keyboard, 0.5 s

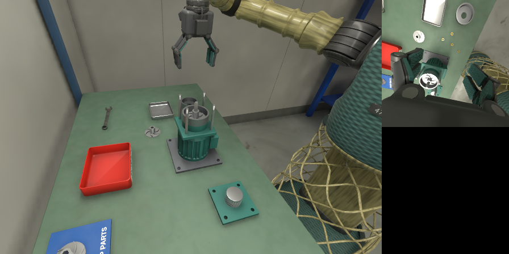R 21 203 602, 0 100 1, 96 0 29, 98. Camera 1234, 3 61 79, 100 -5 0

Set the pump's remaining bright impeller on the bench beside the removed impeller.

> d6 f2 s114
